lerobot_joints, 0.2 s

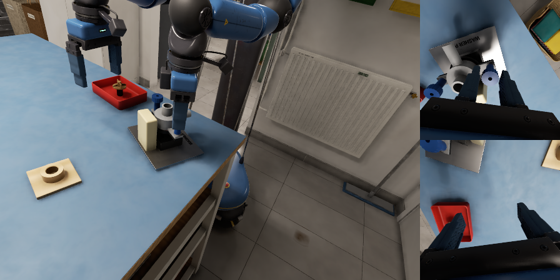R joints -7 32 73 0 -106 99, 616 -153 147, 0 0 -100, 100 -5 0, 94. L joints -15 33 65 0 -98 -43, 611 71 112, 0 0 -100, 85 52 0, 36. Torso joints 804. Base. Camera 1021 282 418, -76 -23 -61, -41 89 17
{"right_j1.pos": -6.7, "right_j2.pos": 32.2, "right_j3.pos": 73.4, "right_j4.pos": -0.1, "right_j5.pos": -105.6, "right_j6.pos": 99.5, "right_grip.pos": 100, "left_j1.pos": -15.3, "left_j2.pos": 33.4, "left_j3.pos": 65.0, "left_j4.pos": -0.1, "left_j5.pos": -98.3, "left_j6.pos": -43.3, "left_grip.pos": 38, "t1.pos": 804.5, "forward.pos": 0.0, "left.pos": 0.0, "turn_left.pos": 0.0}

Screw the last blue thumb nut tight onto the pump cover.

{"right_j1.pos": -6.7, "right_j2.pos": 32.1, "right_j3.pos": 73.4, "right_j4.pos": -0.1, "right_j5.pos": -105.6, "right_j6.pos": 99.5, "right_grip.pos": 100, "left_j1.pos": -15.3, "left_j2.pos": 33.5, "left_j3.pos": 64.9, "left_j4.pos": -0.1, "left_j5.pos": -98.4, "left_j6.pos": -13.8, "left_grip.pos": 38, "t1.pos": 804.5, "forward.pos": 0.1, "left.pos": 0.0, "turn_left.pos": 0.0}
